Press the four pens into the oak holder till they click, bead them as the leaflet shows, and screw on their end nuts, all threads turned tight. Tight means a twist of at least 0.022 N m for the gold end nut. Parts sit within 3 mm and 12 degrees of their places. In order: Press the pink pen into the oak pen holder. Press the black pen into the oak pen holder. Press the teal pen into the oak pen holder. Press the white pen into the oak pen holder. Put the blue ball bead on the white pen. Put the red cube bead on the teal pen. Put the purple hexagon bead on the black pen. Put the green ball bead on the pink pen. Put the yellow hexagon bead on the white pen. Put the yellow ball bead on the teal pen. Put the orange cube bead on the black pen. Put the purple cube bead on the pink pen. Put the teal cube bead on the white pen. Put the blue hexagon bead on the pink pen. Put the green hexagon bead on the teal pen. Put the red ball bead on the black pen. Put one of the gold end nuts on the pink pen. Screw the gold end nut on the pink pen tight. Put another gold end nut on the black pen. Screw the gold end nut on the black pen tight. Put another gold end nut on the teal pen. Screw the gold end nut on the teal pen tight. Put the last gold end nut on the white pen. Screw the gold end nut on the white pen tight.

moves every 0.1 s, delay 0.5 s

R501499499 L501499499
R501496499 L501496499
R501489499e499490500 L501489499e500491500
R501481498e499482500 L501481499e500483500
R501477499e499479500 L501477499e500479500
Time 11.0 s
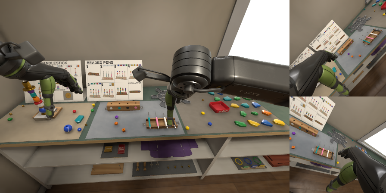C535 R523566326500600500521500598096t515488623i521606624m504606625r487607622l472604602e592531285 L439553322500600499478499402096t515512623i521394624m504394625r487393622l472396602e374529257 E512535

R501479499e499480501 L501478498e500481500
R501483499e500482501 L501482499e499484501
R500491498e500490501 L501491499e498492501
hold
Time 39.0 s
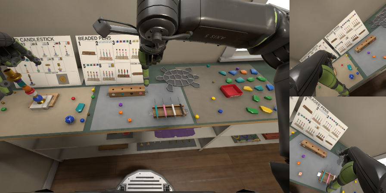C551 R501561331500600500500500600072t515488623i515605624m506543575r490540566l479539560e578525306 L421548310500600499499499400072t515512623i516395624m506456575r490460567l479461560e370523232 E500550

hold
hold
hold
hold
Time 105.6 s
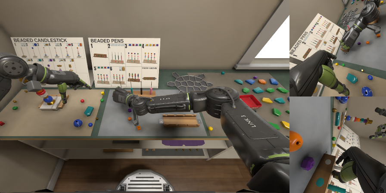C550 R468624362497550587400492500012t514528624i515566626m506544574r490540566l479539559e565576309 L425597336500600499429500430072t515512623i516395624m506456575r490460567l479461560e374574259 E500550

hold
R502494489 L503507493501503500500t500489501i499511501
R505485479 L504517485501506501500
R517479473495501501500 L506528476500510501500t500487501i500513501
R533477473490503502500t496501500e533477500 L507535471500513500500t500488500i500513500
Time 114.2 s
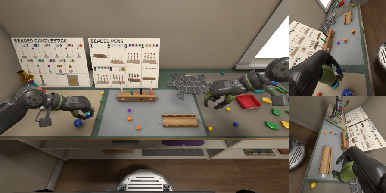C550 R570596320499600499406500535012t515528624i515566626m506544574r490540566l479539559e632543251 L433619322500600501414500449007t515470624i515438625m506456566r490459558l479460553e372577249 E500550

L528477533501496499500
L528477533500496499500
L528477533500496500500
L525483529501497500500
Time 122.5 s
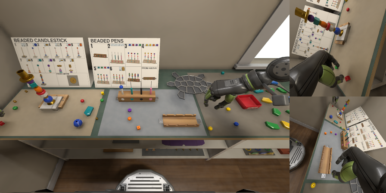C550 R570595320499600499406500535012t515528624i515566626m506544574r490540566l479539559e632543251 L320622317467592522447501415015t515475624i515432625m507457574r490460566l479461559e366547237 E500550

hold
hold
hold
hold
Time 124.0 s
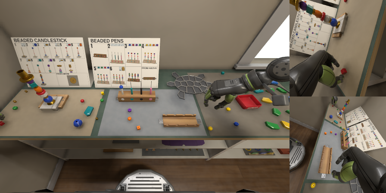C550 R570595320499600499406500535012t515528624i515566626m506544574r490540566l479539559e632543251 L315630318466591522447500415015t515475624i515432625m507457574r490460566l479461559e366556243 E500550

hold
Lt500501501
hold
hold
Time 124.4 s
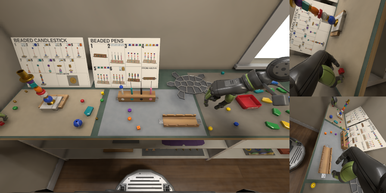C550 R570595320499600499406500535012t515528624i515566626m506544574r490540566l479539559e632543251 L314635319466592522447500415015t515475624i515432625m507457574r490460566l479461559e368561246 E500550

L500500499
L501498499
L501498498
hold
Lt501501500
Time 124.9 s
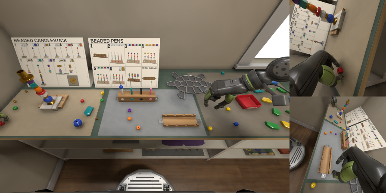C550 R570595320499600499406500535012t515528624i515566626m506544574r490540566l479539559e632543251 L313636320466591521447500415015t515474624i515432625m507457574r490460566l479461559e368563248 E500550

L501498499
hold
hold
Lt500494500i500504500
hold
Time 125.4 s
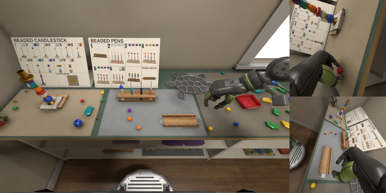C550 R570595320499600499406500535012t515528624i515566626m506544574r490540566l479539559e632543251 L313636319466592521447500415015t515475625i515432625m507457574r490460566l479461559e368562247 E500550

Li500504500
Lt500495500i500504500
Lt500496500i500504500
Lt499496500i500505500
Lt499495500i500505500
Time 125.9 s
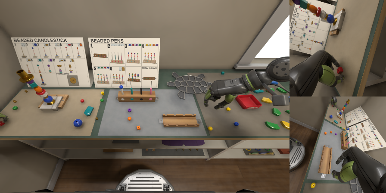C550 R570595320499600499406500535012t515528624i515566626m506544574r490540566l479539559e632543251 L313636319466591521447500415013t515473625i515433625m507457574r490460566l479461559e368562247 E500550

Lt500498499i500502499
Lt501493498i501506498m500500498r500500498l500500499
Li501507497m500500497r500500497l501500497
Lt501492498
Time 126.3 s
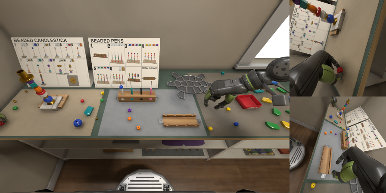C550 R570595320499600499406500535012t515528624i515566626m506544574r490540566l479539559e632543251 L313636319466592521447500415005t515467625i515438625m507457574r490460566l479461559e368562247 E500550

Li501507498m500500497r500500497
Lm500500497r500500497l500500497
Lm500500497
Lm500500497r500500497
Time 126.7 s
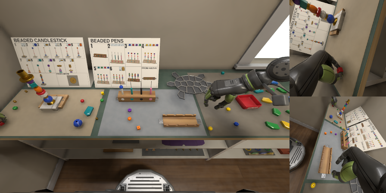C550 R570595320499600499406500535012t515528624i515566626m506544574r490540566l479539559e632543251 L313636319466591521447500415003t515466624i515439625m507457573r490460565l479461559e368562247 E500550

L501497499m500500497r499500497l500499498
L505488497
L510476494m500499498r500499498
L520466494
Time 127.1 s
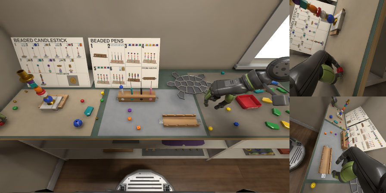C550 R570595320499600499406500535012t515528624i515566626m506544574r490540566l479539559e632543251 L313636319466592521447500415003t515466625i515439625m507456569r491460562l479461555e368562247 E500550

L532462496500502500500t502492498m500499498r500498499l500499499
L543470502500505500500
L551481509500507500500
L553488514500508500500e502486490
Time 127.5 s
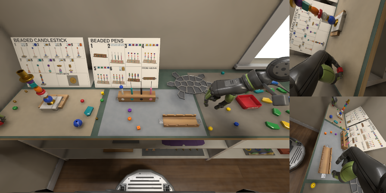C550 R570595320499600499406500535012t515528624i515566626m506544574r490540566l479539559e633543251 L315633318466591521447500415003t515466625i515439625m507456566r490460559l479460553e367559245 E500550

L552490515500508499500
L552490515500508499500
L552490514500508500500
L553490515500508500500
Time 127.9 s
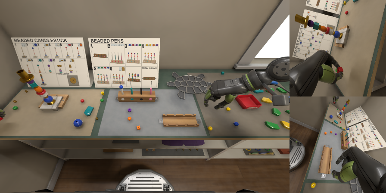C550 R570595320499600499406500535012t515528624i515566626m506544574r490540566l479539559e632543252 L330619319466591523443500418004t516466625i515439625m507455564r490458558l478459552e366542235 E500550

L553490515500508500500
L552490515500508500500
L552490514500508499500e500502513
L552491514500508499500e499509515
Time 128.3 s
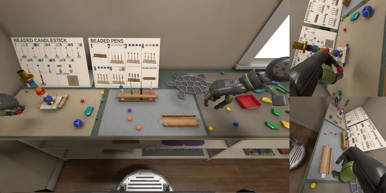C550 R570595320499600499406500535012t515528624i515566626m506544574r490540566l479539559e632543251 L353615325469591527434500425004t516466625i515439625m507455564r490458558l478459552e367536232 E500550

L553491515500508500500
L553490515500508500500
L550490514500508500500e502582515
L548489515501507500500e511578526
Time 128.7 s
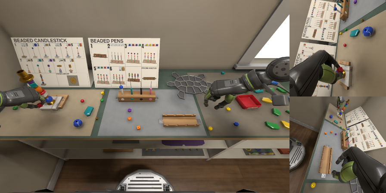C550 R570595320499600499406500535012t515528624i515566626m506544574r490540566l479539559e632543251 L376611332473591530425500434004t516466625i515439625m507455564r490458558l478459552e367535235 E500550

L551489517501507500500e517557537
L552490516500508500500t500493497
L552489515500508500500
L552490514500508500500
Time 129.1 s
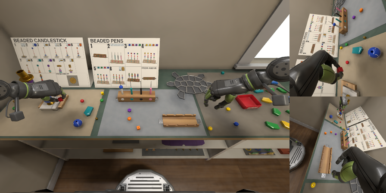C550 R569595320499600499406500535012t515528624i515566626m506544574r490540566l479539559e632543251 L400608338477592532417500443004t516466625i515439625m507455564r490458558l478459552e366547240 E500550

L552490514500508500500
L551490514500508500500
L551490514501508500500
L551490514501508500500
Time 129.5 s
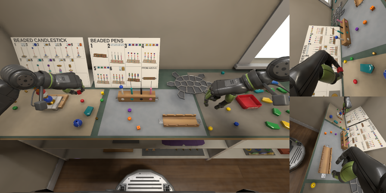C550 R570595320499600499406500535012t515528624i515566626m506544574r490540566l479539559e632543251 L422603346481592535411500453004t516466624i515439625m507455564r490458558l478459552e372575255 E500550

L551490513500508500500
L551490514500508499500
L549491514500507499500
L544496512500507500500
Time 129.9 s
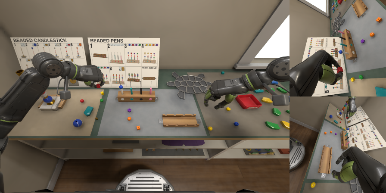C550 R569595320499600499406500535012t515528624i515566626m506544574r490540566l479539559e632543251 L445599353486592537406500465004t515466624i515439625m507455564r490458558l478459552e384583274 E500550

L536501509501506500500
L519505505
L504507501
L498505499
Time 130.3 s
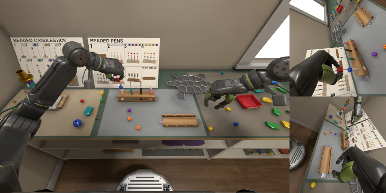C550 R569595320499600499406500535012t515528624i515566626m506544574r490540566l479539559e632543251 L469595359490592538403500476004t515466624i515439625m507455564r490458558l478459552e400584290 E500550

hold
hold
hold
hold
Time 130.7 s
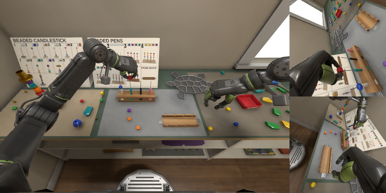C550 R569595320499600499406499535012t515528624i515566626m506544574r490540566l479539559e631543250 L481597363492592539402499482004t515466624i515439625m507455564r490458558l478459552e411583298 E500550

hold
L498500498
hold
L498499499
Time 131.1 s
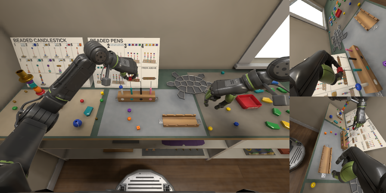C550 R569595320499600499406499535012t515528624i515566626m506544574r490540566l479539559e632543251 L481598363493592539402500482004t515466624i515439625m507455564r490458558l478459552e411584298 E500550

hold
hold
L499499498
L499500497
L499501497
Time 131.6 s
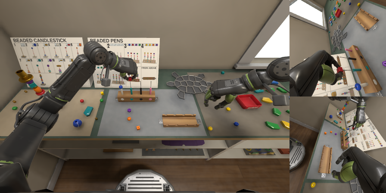C550 R569595320499600499406499535012t515528624i515566626m506544574r490540566l479539559e632543251 L481598363493592539402500482004t515466624i515439625m507455564r490458558l478459552e411584297 E500550

hold
L499500498
hold
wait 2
L499501499
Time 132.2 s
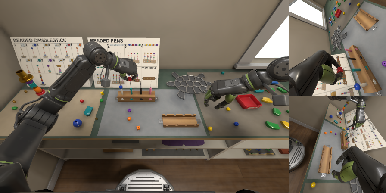C550 R569595320499600499406499535012t515528624i515566626m506544574r490540566l479539559e632543251 L481598362493592539402500482004t515466624i515439625m507455564r490458558l478459552e410585297 E500550

L499504499
L498509499
L498513499
L499516499
L499518499
L499514500
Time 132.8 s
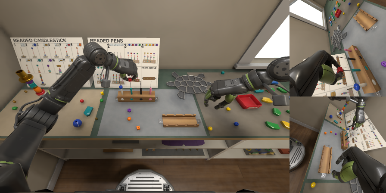C550 R569595320499600499406499535012t515528624i515566626m506544574r490540566l479539559e632543251 L481599362493592539402500482004t515466624i515439625m507455564r490458558l478459552e410585297 E500550

L499507500
L500502499
L500500498
hold
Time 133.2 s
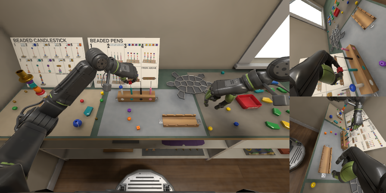C550 R569595320499600499406499535012t515528624i515566626m506544574r490540566l479539559e632543251 L481605362493592539402500482004t515466624i515439625m507455564r490458558l478459552e410588295 E500550

hold
L499499499500499499500t500495499i501506498
L499499499500498499500t500498500i500502500
Lt500501500i500499500
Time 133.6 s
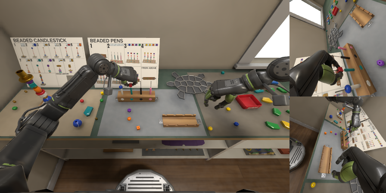C550 R569595320499600499406499535012t515528624i515566626m506544574r490540566l479539559e632543251 L481609362493592539402500482004t515466624i515439625m507455564r490458558l478459552e410589294 E500550

Lt500503500i500496500
Lt500504500i500496500
hold
L499497499t500505500i499496500m500500502r500500502l500501502
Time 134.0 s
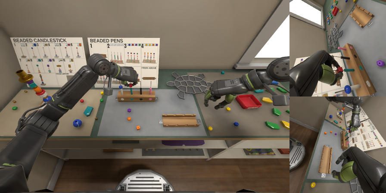C550 R569595320499600499406499535012t515528624i515566626m506544574r490540566l479539559e632543251 L481609362493592539402500482004t515466624i515439625m507455564r490458558l478459552e410590293 E500550

L499489499t500506500i500495500m499499504l500501504
L499480499500501501500i500496500m499501507r500502506l500501503
L498478493497503500500m500500504r500501505
L496483486493504499500m500500502r500500504l500500502
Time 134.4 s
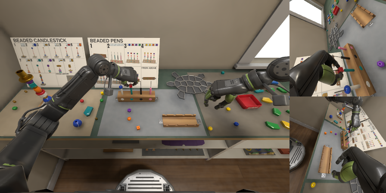C550 R569595320499600499406499535012t515528624i515566626m506544574r490540566l479539559e632543251 L481609362493592539402501481008t515469624i516436625m507455564r490458558l478459552e410590293 E500550

L494501479489504499500t500501500m500500502r500500502
L494520475486505499500m500500502r500500502
L493531473484506498500m500500502l501500502
L493533473484506498500m500500502
